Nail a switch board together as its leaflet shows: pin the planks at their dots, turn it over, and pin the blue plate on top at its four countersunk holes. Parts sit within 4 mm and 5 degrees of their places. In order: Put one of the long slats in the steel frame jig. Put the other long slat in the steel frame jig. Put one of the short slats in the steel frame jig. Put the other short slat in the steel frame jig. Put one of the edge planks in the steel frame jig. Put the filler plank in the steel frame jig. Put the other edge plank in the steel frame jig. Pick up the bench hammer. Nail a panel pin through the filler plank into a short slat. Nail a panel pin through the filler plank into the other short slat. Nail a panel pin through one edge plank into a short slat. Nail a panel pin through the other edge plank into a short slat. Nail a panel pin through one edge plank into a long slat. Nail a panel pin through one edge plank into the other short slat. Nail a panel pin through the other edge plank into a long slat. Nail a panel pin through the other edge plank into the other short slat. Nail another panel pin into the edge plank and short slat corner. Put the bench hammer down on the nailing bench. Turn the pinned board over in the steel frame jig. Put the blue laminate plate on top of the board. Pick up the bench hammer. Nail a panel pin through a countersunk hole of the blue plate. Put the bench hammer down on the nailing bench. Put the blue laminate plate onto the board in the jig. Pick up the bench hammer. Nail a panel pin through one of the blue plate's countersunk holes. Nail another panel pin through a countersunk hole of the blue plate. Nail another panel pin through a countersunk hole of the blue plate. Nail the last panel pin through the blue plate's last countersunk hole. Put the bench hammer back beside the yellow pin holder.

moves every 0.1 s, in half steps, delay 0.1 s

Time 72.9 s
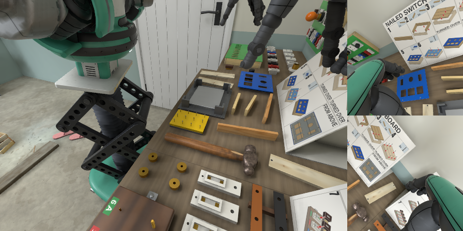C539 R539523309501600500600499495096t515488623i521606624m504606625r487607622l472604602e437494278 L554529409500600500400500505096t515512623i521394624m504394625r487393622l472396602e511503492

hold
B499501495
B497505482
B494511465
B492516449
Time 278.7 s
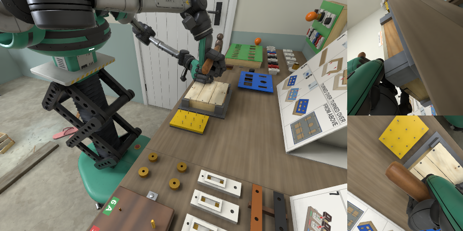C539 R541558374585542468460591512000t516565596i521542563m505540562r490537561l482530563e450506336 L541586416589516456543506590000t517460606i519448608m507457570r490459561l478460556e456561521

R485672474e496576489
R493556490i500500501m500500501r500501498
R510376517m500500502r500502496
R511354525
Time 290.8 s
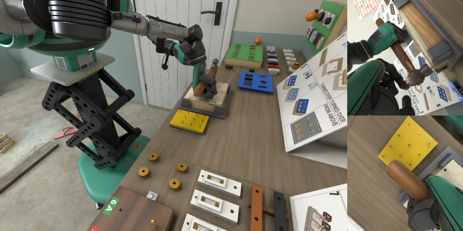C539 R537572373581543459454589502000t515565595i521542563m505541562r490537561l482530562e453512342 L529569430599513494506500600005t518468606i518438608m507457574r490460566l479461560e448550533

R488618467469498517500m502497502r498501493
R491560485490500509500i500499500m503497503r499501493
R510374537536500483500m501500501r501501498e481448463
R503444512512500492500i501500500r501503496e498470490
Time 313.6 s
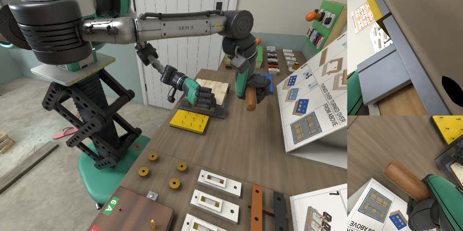C539 R562561343591539487466590528000t515564595i521542564m506540562r490537561l482529561e447517330 L535585374598516487513500599000t517461605i519449607m506457570r490459562l479460556e461578482

hold
hold
R468504484498502505500 L499500502
R433510464488504508500 L499496502
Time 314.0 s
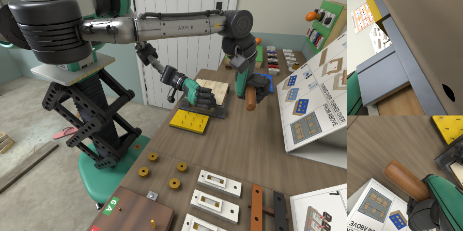C539 R562561343591539487466590528000t515564595i521542564m506540562r490537561l482529561e447517330 L535586374598516487514500599000t517461605i519449607m506457570r490459562l479460556e461578482

R405516448481504509500e438484427 L498496499
R398516444481504509500 L498496499
R406514450483506510500
R425516461486506507500 Li500501500
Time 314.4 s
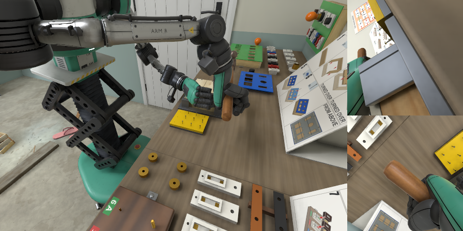C539 R544565333589541478461591514000t515564595i521542564m506540562r490537561l482529561e436514318 L535585373598516487513500599000t517461605i519449607m506457570r490459562l479460556e461577482

R457536479
R482558492501502503500
R496558500
R499538502505500502500
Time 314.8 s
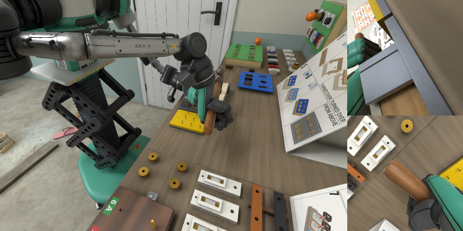C539 R536574328587541473460591508000t515564595i521542564m506540562r490537561l482529561e430516313 L535585374598516487513500599000t517461606i519449607m506457570r490459562l479460556e461577482

R498520504
R497510503
R499504502
R502502501 L500498500501500498500t500498500
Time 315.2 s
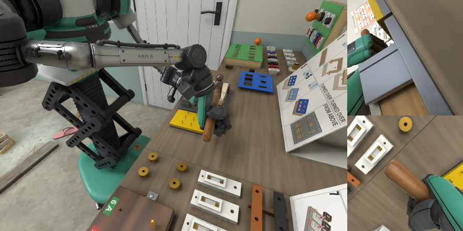C539 R536578329587542474459591509000t515564595i521542564m506540562r490537561l482529561e431519313 L535585374598516487513500599000t518461606i519449607m506457570r490459562l479460556e461577482

R504500502 Le505500502
R504498502e505494502 Li500501499
hold
R500492500i499500500m499500502r500502497
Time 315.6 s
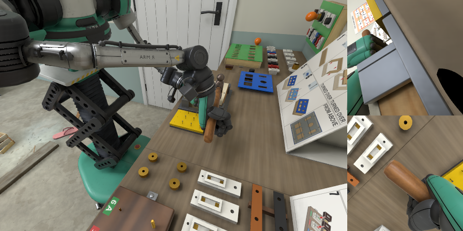C539 R537578329587542474459591510000t515564595i521542564m506540562r490537561l482529561e431519314 L535585374598516487513500599000t518461606i519449608m506457570r490459562l479460556e461577482

R498480499i499501499m499499502r501503496
R500460500i499501499
R500434500m500497503r500502494
R507422505507500499500r499501492 L499498502
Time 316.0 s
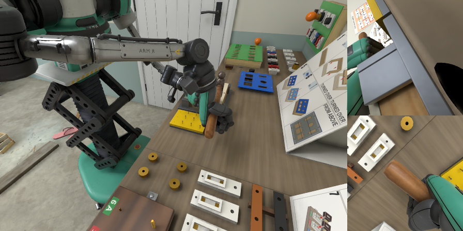C539 R537574329587542474459591509000t515564595i520542563m505541562r491538562l483530561e431517314 L535585373598516487513500599000t518460606i519449607m506457570r490459562l479460556e461577482

R540436524517498496500i500500499m501496502 L499500502
R578464547527496494500 L499504502
R599480558532496492500 L500508500
R593484556530496491500 L502510501
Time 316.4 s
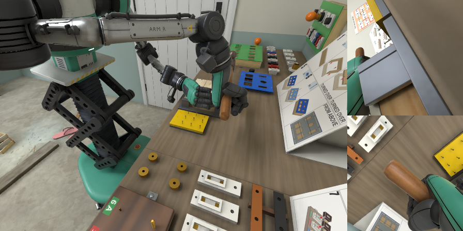C539 R547563335589542479461591517000t515564595i520542563m505540562r490537561l483530561e436514317 L535585374598515487513500599000t517460606i519449607m506457570r490459562l479460556e461577482

R572486545525496493500
R550490531519496495500 L499508502501500498500
R528492516
R510496507510498498500
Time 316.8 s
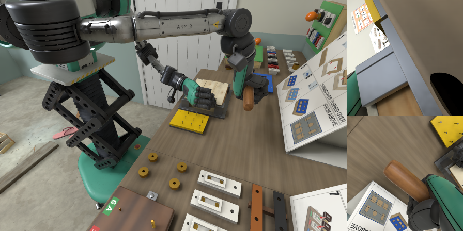C539 R561561343591540486465589527000t515564595i520542563m505540562r490537561l483530561e446516329 L535586374598515487514500599000t517460606i519449607m506457570r490459562l479460556e461577482

hold
hold
hold
R470494485496502505500e480484471
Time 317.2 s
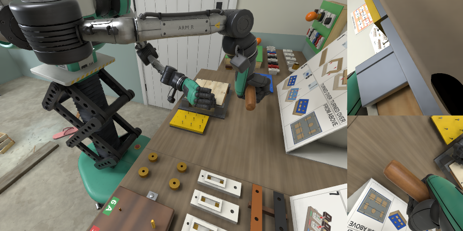C539 R562561343591539488465589528000t515564595i520542563m505540562r490537561l483530561e447517330 L535586373598515487514499599000t517460606i519449607m506457570r490459562l479460556e461577482

R437490468486504507500
R410484452482506507500
R403482451481506509500
R413482455481506509500
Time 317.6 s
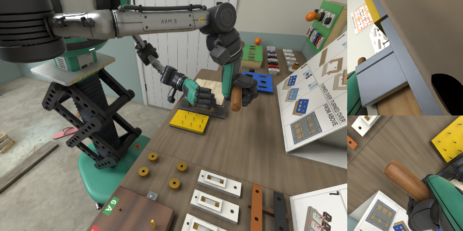C539 R549559336589540480463591518000t515564595i520542563m505540562r490537561l483530561e440513322 L535586373598515487514499599000t517460606i519449607m506457570r490459562l479460556e461577482

R432488466486504507500
R461492479
R484514491501502503500
R494602489e502536501
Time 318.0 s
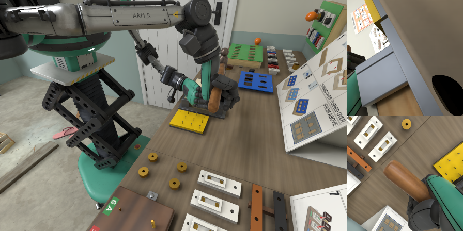C539 R537557330588540474460591508000t515564595i520542563m505540562r490537561l483530561e431510313 L535586373598515487514499599000t517460606i519448607m506457570r490459562l479460556e461577482

R491670485e503562503
R496554494505500502500i501500500m500500501r500501497
R506378511i501499500m501500502r499501496
R506354516m501499502r499502495l502500498
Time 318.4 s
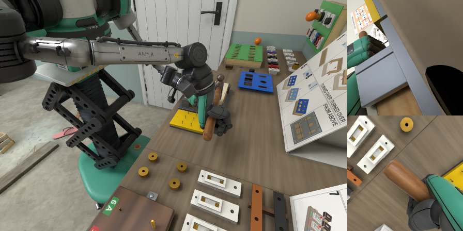C539 R537572328587541473460591509000t515564595i521542563m505541562r491537562l483530562e431517313 L535586373598516487514499599000t517460606i519448607m506457570r490459562l479460556e461578482

R507444514i501499500m501498502r498501493
R541510522515498500500m501497503r498501492
R584508539527496494500m502497503
R599502552533494490500i500499500
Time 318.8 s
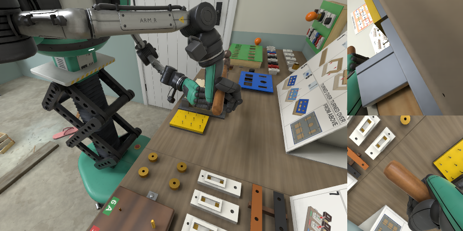C539 R542560333588541476460591512000t515564595i521542564m505540562r490537561l482530561e433511315 L535586373598515487514499599000t517460606i519448608m506457570r490459562l479460556e461578482

R593500552532494492500 L501506503
R572500540527496494500
R552498527520496494500
R527498514
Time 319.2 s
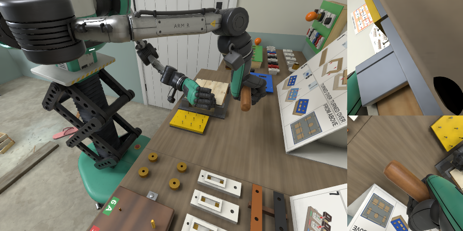C539 R560561342590541485464590526000t515564595i521541564m506540562r490537561l482529561e445516327 L535586374598516487514499599000t517460606i519448607m506457570r490459562l479460556e461578482

R508496506510498498500
hold
hold
hold
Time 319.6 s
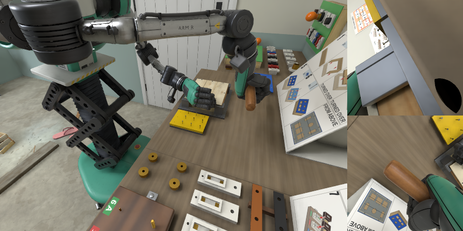C539 R562561343591539487465590528000t515564595i521541564m506540562r490537561l482529561e447517330 L535586374598516487514499599000t517460606i519448608m506457570r490459562l479460556e461578482

R469494486496502505500e483484473
R438488473488504508500
R413484460483504510500
R406482457480504511500
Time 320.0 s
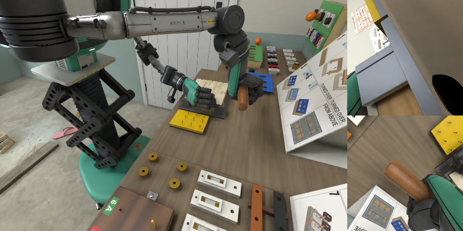C539 R554560340590540483463591521000t515564595i521541564m506540562r490537561l482529561e443514325 L535586374598516487514499599000t517460606i519448607m506457570r490459562l479460556e461578482

R415484461483504510500
R433486469487504510500
R462494481495504507500
R484514491
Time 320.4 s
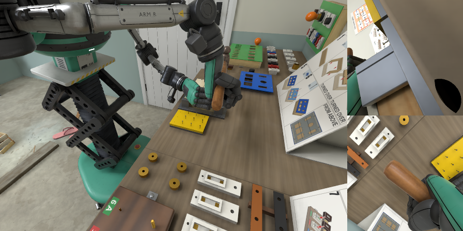C539 R538558332587542475459591509000t515564595i521541564m506540562r490537561l482529561e433510315 L535586374598515487514499599000t517460606i519448607m506457570r490459562l479460556e461578482

R492604483e497536497
R487670475e496562498
R494556489i500501500m500500502r500501498
R509378519i499501500m500499502r501502496
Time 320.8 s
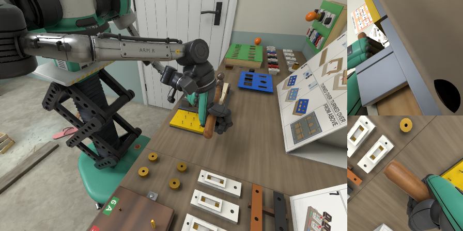C539 R536579328586543473458590509000t515564595i521542564m506540562r490537561l482529561e432516314 L535586373598516487514499599000t517460606i519448607m506457570r490459562l479460556e461578482

R509352524i499501499
R508442517506498501500m500497502r500502494
R540508518515498500500r500501493
R583508534527496494500i500499499m501496502r499501492
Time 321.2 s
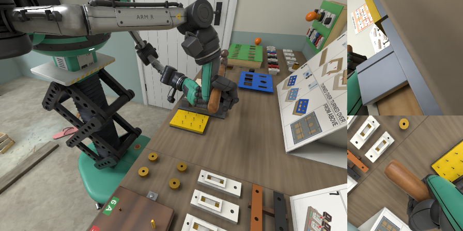C539 R538560332587543475458590509000t515564595i520542563m505541562r491537561l483530561e432510314 L535586374598515487514500599000t517460606i519448608m506457570r490459562l479460556e461578482

R600504550532494492500i501499499r498501492
R594502550530494491500
R573500538526496492500
R552498525520496494500
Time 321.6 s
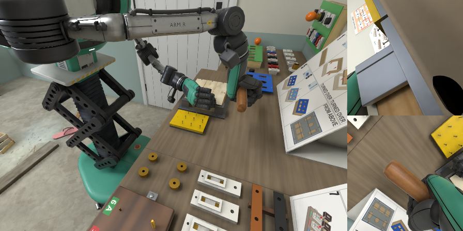C539 R558561341590542485462590523000t515564595i521542563m505540562r490537561l482529561e443515325 L535586374598516486514499599000t517460606i519448608m506457570r490459562l479460556e461578482

R527498514514498497500
hold
R499498502
hold
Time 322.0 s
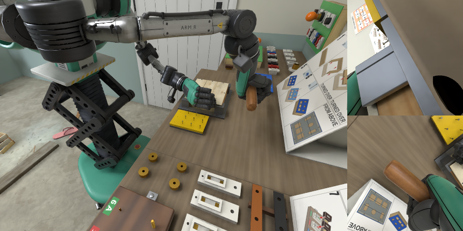C539 R563562343590541488464589528000t515564595i521542563m505540562r490537561l482529561e448517332 L535586374598516487514499599000t517460606i519448608m506457570r490459562l479460556e461578482

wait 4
R500496500
hold
hold
R499498502
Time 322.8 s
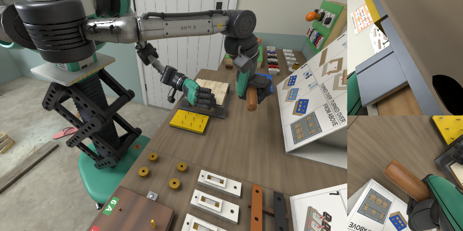C539 R563561343591541488464589528000t515564595i521542563m505540562r490537561l482529561e448517332 L535586374598516487514499599000t517460606i519448607m506457570r490459562l479460556e461578482

hold
R484494493501500503500
R451488477493502506500e470480454
R422482459486504507500e449470432
R404476449481504509500
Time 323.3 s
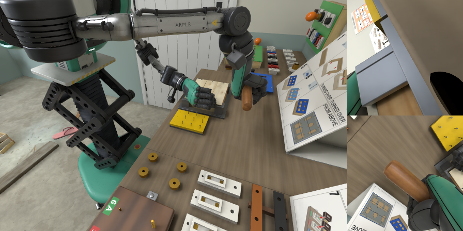C539 R557560341590541485462590523000t515564595i521542563m505540562r490537561l482529561e445515328 L535586374598516487514500599000t517460606i519448607m506457570r490459562l479460556e461578482

R404478449483504510500
R418482458485504509500
R445486472490504507500
R473492486
